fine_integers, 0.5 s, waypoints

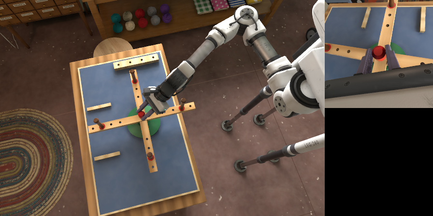R 779 -125 126, 71 27 -65, 36 -93 0, 29. Base. Camera 756 177 1062, -7 -31 -95, -97 22 0
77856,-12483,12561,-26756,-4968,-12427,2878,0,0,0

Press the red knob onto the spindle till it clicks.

77861,-12474,11200,-26758,-4961,-12429,0,2,0,0
